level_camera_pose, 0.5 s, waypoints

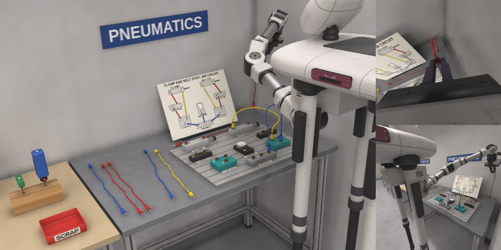R 379 496 2077, -17 84 52, 95 0 31, 14. Base. Camera 892, -2 39 92, 100 6 0
R595624769483584552595500531014 B500500500

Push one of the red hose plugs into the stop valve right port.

R596627770483584552595500531000
